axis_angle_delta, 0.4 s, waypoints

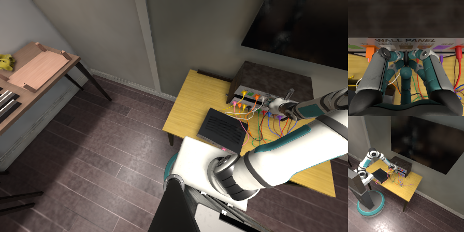R 617 -247 955, 66 0 -75, -61 -59 -53, 21, tips 0 -22 147, 21 -7 147, 8 9 144, 12 -17 93, -10 -5 143. Base. Camera -1 208 1637, 39 16 -91, 37 -93 0

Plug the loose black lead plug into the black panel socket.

position: -0.2 0.0 0.0; gripper: 0.6; thumb: 0.0 0.0 0.0; index: 0.0 0.0 0.0; middle: -1.1 -1.1 -1.0; ring: 0.0 0.0 0.1; little: 1.4 0.8 -1.0
